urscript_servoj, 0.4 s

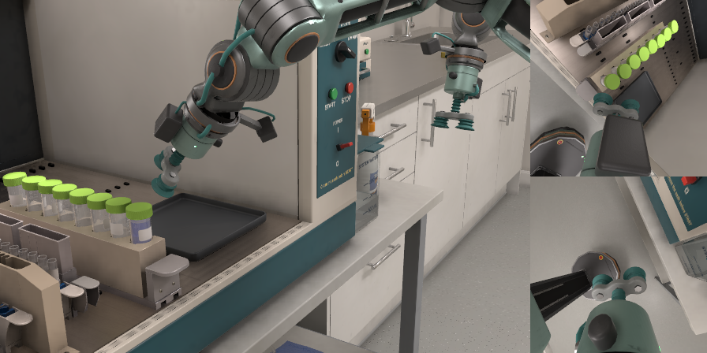R joints 143 16 50 112 23 -35 120, 457 -11 153, -1 38 -93, 98 -19 -8, 40. L joints 127 -4 -60 84 -55 -1 52, 672 485 172, 64 9 -76, 56 -73 39, 40. Torso joints 606. Camera 89 1086 447, 54 -78 -32, -82 -57 -2
servoj([2.4918, 0.2754, 0.8679, 1.9626, 0.4003, -0.6054, 2.0972]) # right
rq_move(0) # right
servoj([2.2218, -0.0699, -1.0490, 1.4638, -0.9581, -0.0179, 0.9090]) # left
rq_move(0) # left
set_torso([0.606])

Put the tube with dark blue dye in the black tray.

servoj([2.1644, 0.0579, -1.0357, 1.1631, -1.1048, -0.2651, 0.8079]) # left
